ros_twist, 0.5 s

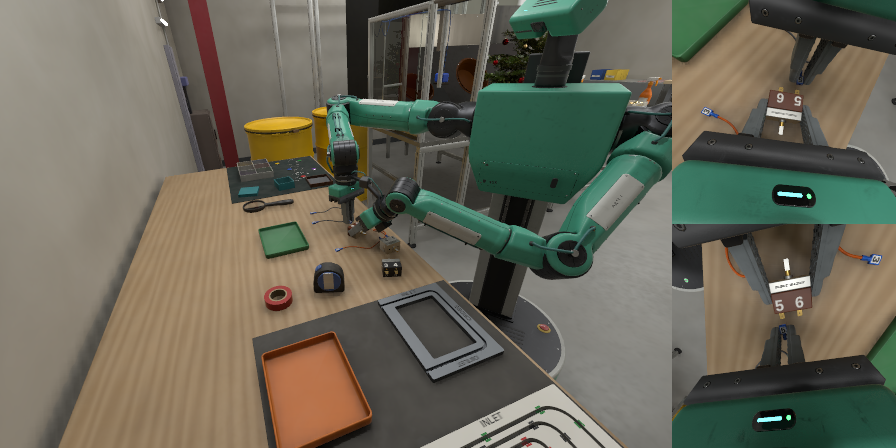R 395 -437 31, 2 5 -100, 98 -19 1, 9. L 423 -384 23, -14 -69 -72, -98 20 0, 44. Camera 1108 10 479, -72 -50 -48, -55 83 -4

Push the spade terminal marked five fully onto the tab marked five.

right_twist: {linear: {x: 0.005, y: 0.012, z: -0.004}, angular: {x: 0.00, y: 0.00, z: 0.00}}
right_gripper: {position: 0.000}
left_twist: {linear: {x: 0.000, y: 0.000, z: 0.000}, angular: {x: 0.00, y: 0.00, z: 0.00}}
left_gripper: {position: 0.031}
